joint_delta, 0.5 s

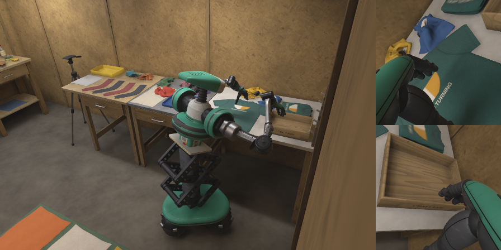R joints 65 74 -19 126 -106 95 -140, 480 -298 193, 0 0 -100, 100 0 0, 96, tips 15 -12 123, 21 106 124, 4 106 125, -13 107 122, -28 104 102. L joints 98 39 -66 115 57 -97 66, 541 80 143, 0 0 -100, -100 0 0, 96, tips 15 12 123, 21 -106 124, 4 -106 125, -12 -107 122, -28 -104 102. Torso joints 141. Base. Camera -853 -1352 1164, 44 72 -53, 83 -55 -5

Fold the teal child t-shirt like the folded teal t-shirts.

L472569513491517591353478t500484501i500517501m500516500r500517500l501512506
